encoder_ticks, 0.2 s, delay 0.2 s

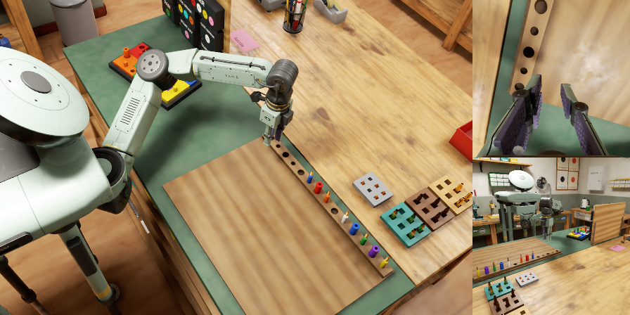R joints -41 116 77 89 -117 -102 16, 716 -85 1021, -1 1 -100, -94 -33 1, 26. Torso joints 592. Base. Camera 130 -726 2079, 35 48 -81, 84 -54 4
1587,3373,2927,3065,714,884,2227,26,592,0,0,2048

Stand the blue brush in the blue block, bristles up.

1826,3373,3014,2866,748,883,2201,26,593,0,0,2048
